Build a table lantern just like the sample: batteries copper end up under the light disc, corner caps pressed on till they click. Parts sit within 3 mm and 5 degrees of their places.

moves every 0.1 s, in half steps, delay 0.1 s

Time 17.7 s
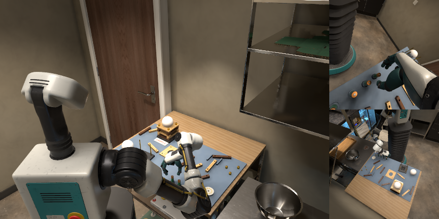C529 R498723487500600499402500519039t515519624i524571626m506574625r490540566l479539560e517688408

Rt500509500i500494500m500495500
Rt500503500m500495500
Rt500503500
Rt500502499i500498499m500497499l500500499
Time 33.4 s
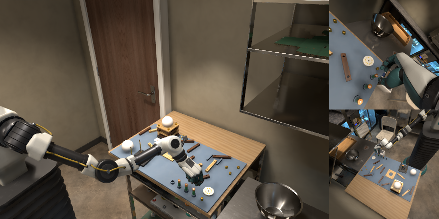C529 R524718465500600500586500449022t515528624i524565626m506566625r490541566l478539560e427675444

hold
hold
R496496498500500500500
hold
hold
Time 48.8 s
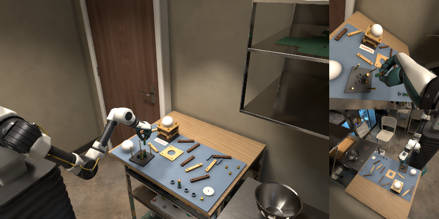C529 R459701536500600500579499561006t515535624i524556626m507557625r490542557l478541552e393694471

R470568528
R484576512
R491568505502500501500
R497544501
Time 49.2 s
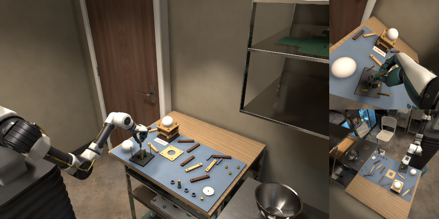C529 R452713543500600500571500571006t515535624i524556626m507557625r490542557l478541552e387696471

R498520499
hold
Rt502508498m499495498
hold
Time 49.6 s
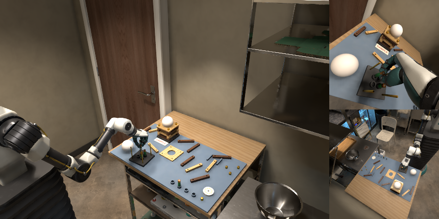C529 R452719543500600501571500571006t515535624i524556626m507557625r490542557l478541552e386697470

hold
R498500499
R498504499499498497500
R496508498
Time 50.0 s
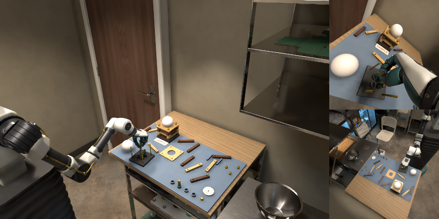C529 R452719543500600501571500571006t516535624i524556626m506556625r490542557l478541552e386697470

R496506498
R496506498
R496506498
R496508498
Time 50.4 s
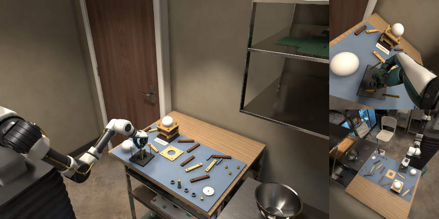C529 R452721543501600500570499571006t516535624i524556626m506556625r490542557l478541552e385698469

R498508499
R498508499
R498506499
R496506498
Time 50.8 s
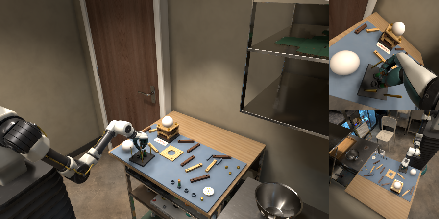C529 R452724543501600500570499571006t516535624i524556626m506556625r490542557l478541552e385698468

R498506499
hold
hold
hold
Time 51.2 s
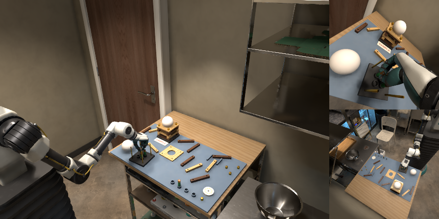C529 R452725543501600500570499571006t516535624i524556626m506556625r490542557l478541552e384699468

Rt500506498i499496499m500498499
R498494499t500502500i500499500m500499500
R498492499t500499500i500501500m500501500
R498488499t500497500i500503500m500503500
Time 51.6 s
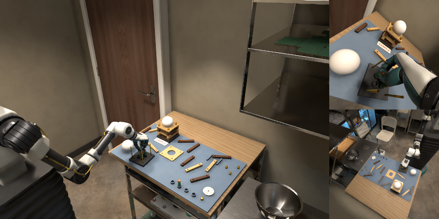C529 R453725543501600500570499571008t515534625i524556626m506557626r490542557l478541552e385698468

R496468500t500496500i500504500m500504500
R499444497t500501500i500500499m500500499
R512416483501502498500t500495500i500507500m500506500r500500502l500500502
R528406462500508500500t500497500
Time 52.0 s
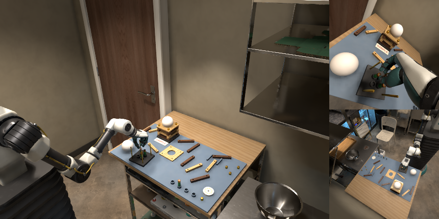C529 R453718543501600500570499571012t515532625i524558625m506559625r490542557l478541552e385698469

R553428434500522500500r500499506l501498505
R575466410499536502500
R586496394499544502500r500500504l501499504
R590502391500542500500r500500502
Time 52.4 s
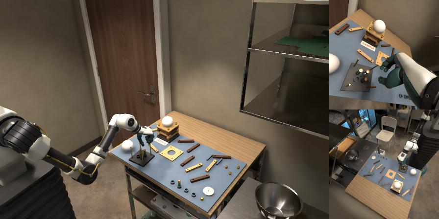C529 R464708529501600500581499559022t515529625i524565626m506565626r490541563l479539557e396696463

R590506391500540500500r500500502l500500502
R589506393500540500500
R589508393500540500500
R589508393498540499500r500499501
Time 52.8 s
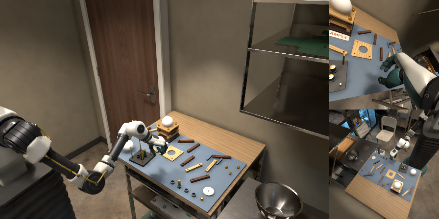C529 R482709508500600500594500534022t515529625i524565626m506565626r490541565l478539559e409693445

R589508393498540499500
R587510396501540498500
R575520409501534498500
R559534426500528500500
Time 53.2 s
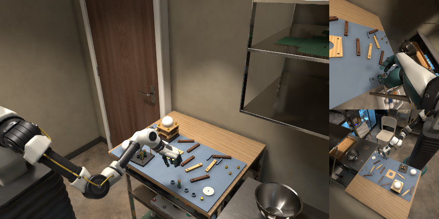C529 R500712487500600500600500508022t515529625i524565626m506565626r490540566l478539560e418685431

R535544456498516499500
R513546481
R499532497
R497514501
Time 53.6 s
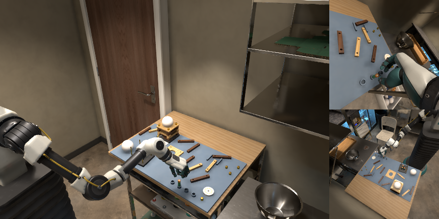C529 R507721479500600500600500498022t515529625i524565626m506565626r490540566l478539560e420684428

hold
hold
hold
R496508498502502501500
R496520498
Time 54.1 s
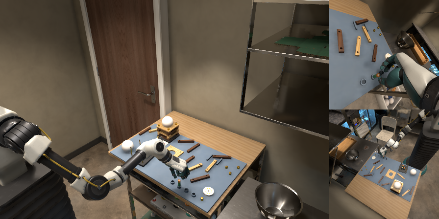C529 R507722479500600500600500498022t515529625i524565626m506565626r490540566l478539560e419684429

R496530500
R497530501t500506500i500493500m500494500
R497522501
Rt500506500i499492500m500494500
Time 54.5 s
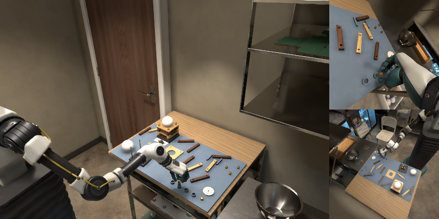C529 R506728479500600500600500498016t515531625i524562626m506562626r490540566l478539560e418686430

R498500499t500506499i499492499m500494499
Rt500505500i500493500m500494500
Rt500501500i500498499m500495500
Rt501505498i499497498m500499499
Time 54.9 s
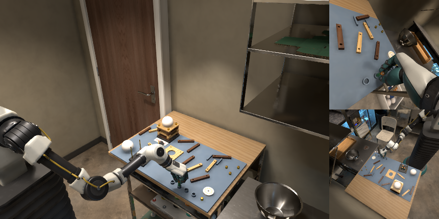C529 R507729479500600500600500498007t515534625i525555627m506556626r490540566l478539560e417686430

Rt501510497i498496498m500498498r500500497l501500498
R497498501m500499498
Ri499495498r500500497l501500497
R497498503t501507498i499494498r500500497l501500497
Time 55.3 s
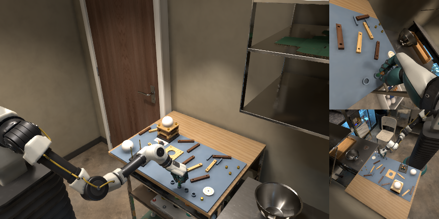C529 R507729479500600500600500498006t515536625i524556626m506557625r490540563l479539557e417686430

hold
Rr500500497l500500498
Rm500497499r500500497l500500498
hold
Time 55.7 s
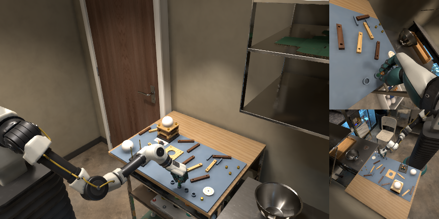C529 R506729479500600500600500498006t515535625i524556626m506557625r490540561l479539555e417686430

hold
R497474501r500501499l500501499
R494450504
R486436511500490500500
R474442524500478500500r500501499l500501499
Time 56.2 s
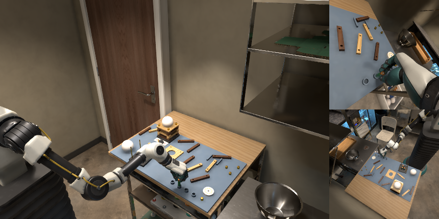C529 R506725480500600501600500498006t515535625i524556626m506557625r490540559l478540553e418685429

R460454537500460500500
R448462549500446500500
R440468557500436500500t502508497r500502499
R436470561500434500500
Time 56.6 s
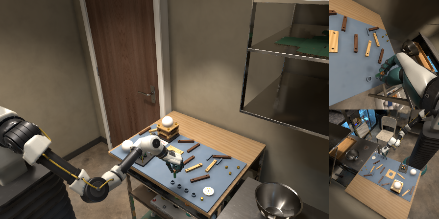C529 R498716488500600500597500526006t515535625i524556626m506557625r490541558l478541552e419683423

R436472561500434500500
R435472563500434500500
R438472562502434501500
R437470564502434501500
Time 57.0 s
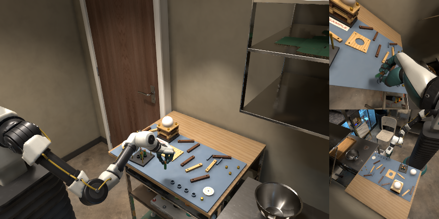C529 R488711498501600500580500560006t515535624i524556626m506557625r490543557l478541552e419683422

R438470562502436501500
R435470563500436500500
R436472561499434502500
R436472561499434502500
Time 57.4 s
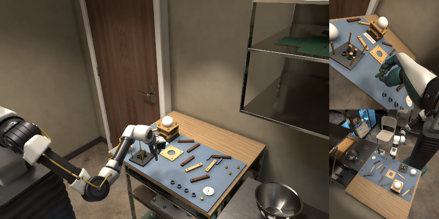C529 R474706511501600500542500591006t515535624i524556626m506557625r490543557l478541552e419684430

R438470562500434500500
R438472560500436500500
R437472559502436501500
R441476555500436500500
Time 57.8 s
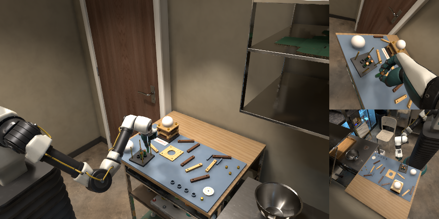C529 R464702522500600500504500600006t515535624i524556626m506557625r490543557l478541552e419685441

R448484549500436500500
R455498542500438500500
R457520538500452500500
R460542535500470500500
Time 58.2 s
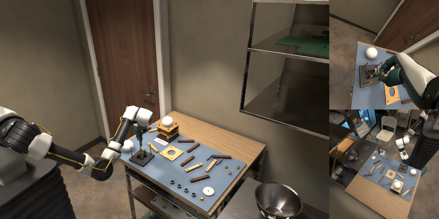C529 R453700533500600500458500591006t515535624i524556626m506557625r490543557l478541552e416683460

R470566524
R484580512500496500500
R492576503
R497558501
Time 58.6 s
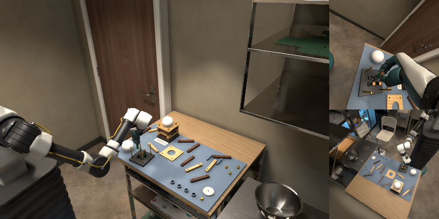C529 R449711537500600500450500587006t515535624i524556626m506557625r490543557l478541552e411686463

R496534500
hold
hold
R498494499
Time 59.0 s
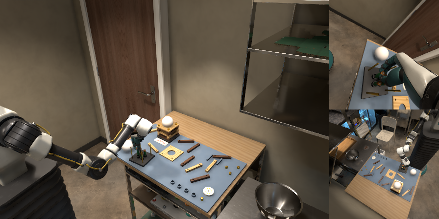C529 R448720537500600500450500586006t515535624i524556626m506557625r490543557l478541552e409688463

hold
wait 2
R499494497
hold
hold
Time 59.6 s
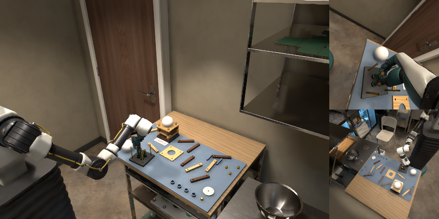C529 R449719537500600500450500587006t515535624i524556626m506557625r490543557l478541552e409688463

hold
hold
R497498501501500503500
R499500502502500505500
R500502500503500508500
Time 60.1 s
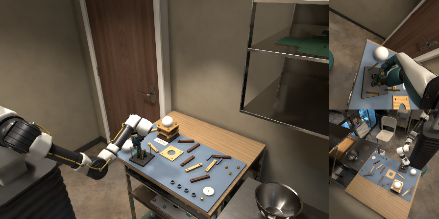C529 R449720537499600500450499587006t515535624i524556626m506557625r490543557l478541552e409688463

R500506500503500508500t501507499
R498506499503500508500
R498504499
R498504499501500503500
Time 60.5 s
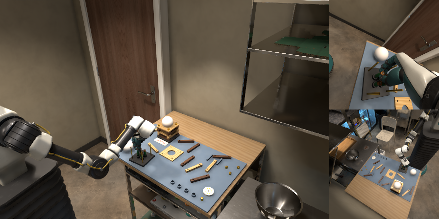C529 R449721537494600502450495586006t515535625i524556626m506556625r490543557l478541552e411687462

R496506498
R496506498
R498496499
hold
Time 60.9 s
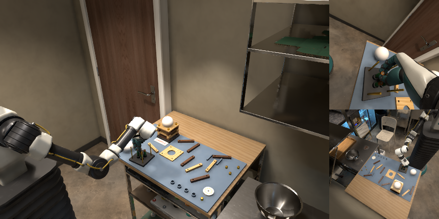C529 R449722537493600503450494586006t515535625i524556626m506556625r490543557l478541552e411687462

R498496499
hold
hold
hold
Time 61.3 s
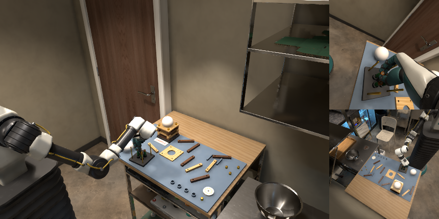C529 R449722537493600503450494586006t515535625i524556626m506556625r490543557l478541552e411687462

R495488498
R495480498
R495480498503500499500
hold
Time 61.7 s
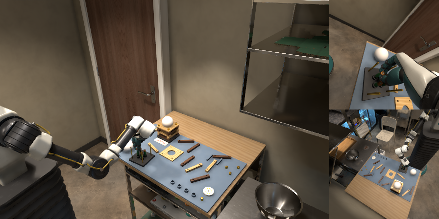C529 R449720537493600503450494586006t515535625i524556626m506556625r490543557l478541552e411687461

hold
hold
R497498501
R497498501498498499500
R497500501496498500500
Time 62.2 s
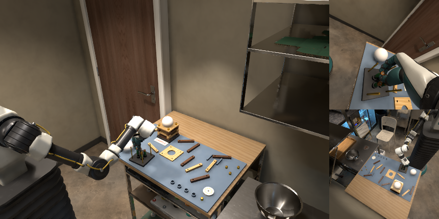C529 R449720537493600504450494586006t515535625i524556626m506556625r490543557l478541552e411687461

R497502501492500499500
R497506501492500499500
R497504501495500498500
R497504501496500498500
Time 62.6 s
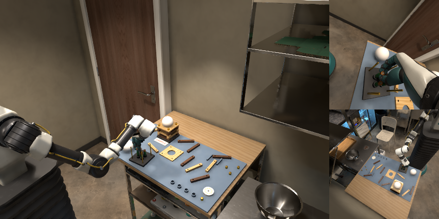C529 R449721537494600499449498586006t515535625i524556626m506556625r490543557l478541552e411686464

R496504500t502508497
R496504498
R496506498
R498506499
